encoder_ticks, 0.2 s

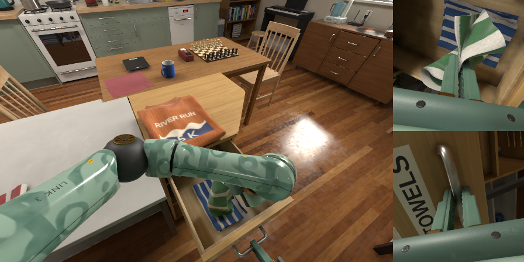R joints 17 54 -94 103 -69 -68 55, 279 -195 634, 84 42 -35, -31 -17 -93, 12. L joints 80 -14 -95 86 97 -128 -98, 410 -112 808, 34 17 -92, -82 -43 -38, 4. Torso joints 250. Base. Head 0 46. Camera 185 0 1285, 70 0 -72, 0 -100 0
2238,2663,973,3216,1261,1275,2671,12,2964,1892,963,3027,3155,593,938,4,250,0,0,2048,2048,2569

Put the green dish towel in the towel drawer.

2239,2661,975,3215,1260,1275,2672,6,2946,1908,963,3013,3110,616,894,6,250,0,0,2048,2049,2569
